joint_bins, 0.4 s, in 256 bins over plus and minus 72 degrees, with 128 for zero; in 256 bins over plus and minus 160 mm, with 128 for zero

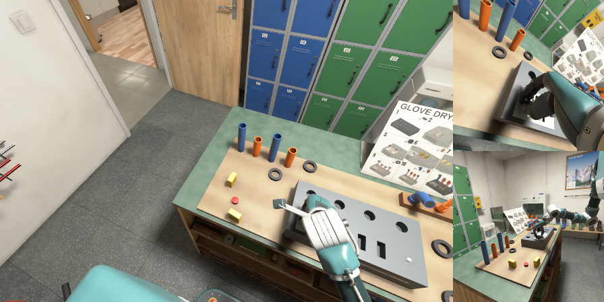R joints 3 27 -33 124 -3 -84 47, 431 -103 103, 0 0 -100, 99 -12 0, 16, tips 13 31 124, 24 63 126, 6 61 125, -10 42 56, -22 42 51. Torso joints 877. Base. Camera 121 25 732, 57 25 -79, 40 -92 0

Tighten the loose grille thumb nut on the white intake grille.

128 114 128 123 108 112 145 51 123 116 131 129 137 130 128 134 130 129 128 129 128 128 128 128 128 128 128
